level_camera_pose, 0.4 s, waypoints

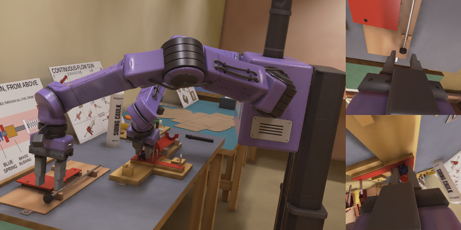R -46 435 1402, 5 77 64, -94 -17 28, 25. L -259 430 1043, 0 100 0, 96 0 -28, 41. Base. Camera 492, 2 21 98, 99 -12 0
R488609600505577564406483528025 L435608511500600500596500472041 B500500500

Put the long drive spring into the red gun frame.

R489605601505577564406483528030
